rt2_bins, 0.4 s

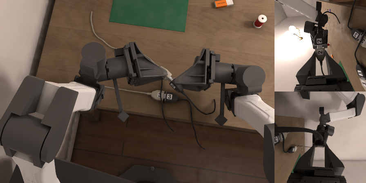R 447 69 137, -20 98 9, 1 -9 100, 30. L 455 114 141, 49 -86 -11, -4 10 -99, 30. Camera 214 112 856, 24 7 -97, 29 -96 0

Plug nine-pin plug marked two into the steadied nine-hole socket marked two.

0 128 130 129 129 129 127 187 127 127 128 127 129 127 187
